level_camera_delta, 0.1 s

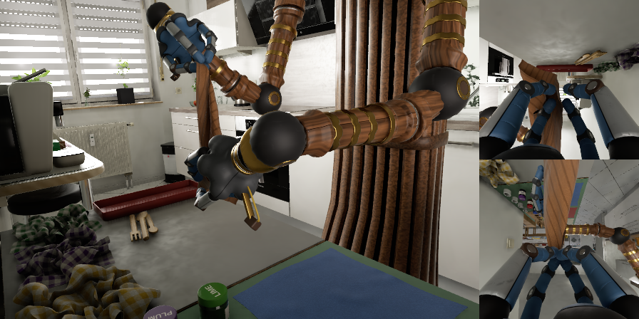R -83 -60 773, 45 50 -74, 79 -61 7, 7, tips 0 -14 177, 6 -2 174, 1 13 175, -10 2 175. L -81 201 689, -47 44 77, -44 64 -63, 27, tips 0 25 178, 23 0 178, 0 -22 178, -22 0 178. Base. Camera 1100, -1 22 98, 100 5 0

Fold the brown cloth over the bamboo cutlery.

R500500500500500500493t500508496i492501495m499489493r511499493 L500500500500500500497t500500501i502500501m500498501r499500501 B500500500
